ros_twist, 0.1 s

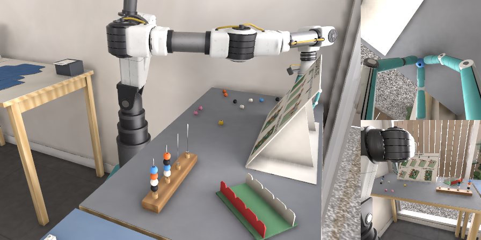R 757 4 823, 12 -12 -98, 10 99 -11, 13, tips 0 -13 198, 10 7 199, -11 7 199. Base. Camera 421 -1143 1283, -15 89 -43, 99 16 0

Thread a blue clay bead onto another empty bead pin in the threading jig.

twist: {linear: {x: -0.063, y: 0.103, z: 0.143}, angular: {x: 0.00, y: -0.01, z: 0.18}}
gripper: {position: 0.000}
thumb: {thumb_x: 0.000, thumb_y: 0.000, thumb_z: 0.000}
index: {index_x: 0.000, index_y: 0.000, index_z: 0.000}
middle: {middle_x: 0.000, middle_y: 0.000, middle_z: 0.000}
cmd_vel: {linear: {x: 0.000, y: 0.000}, angular: {z: 0.00}}
